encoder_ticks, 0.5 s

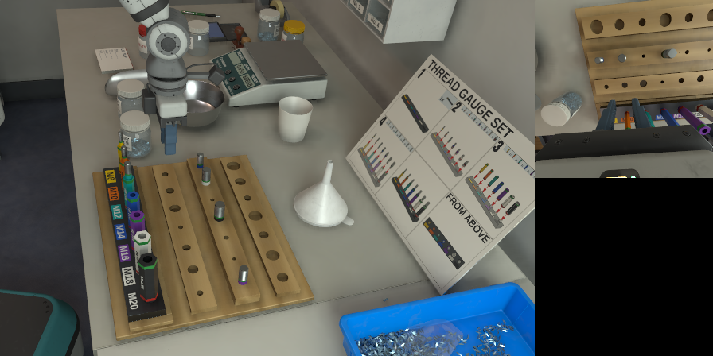R joints -13 32 116 0 32 -9, 519 102 140, 0 0 -100, 37 -93 0, 28. Torso joints 518. Base. Camera 694 -756 782, 2 77 -63, 99 6 10
1905,2414,3370,2046,2412,1946,28,518,0,0,2048

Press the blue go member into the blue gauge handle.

1834,2541,3224,2050,2427,2013,28,518,0,0,2048
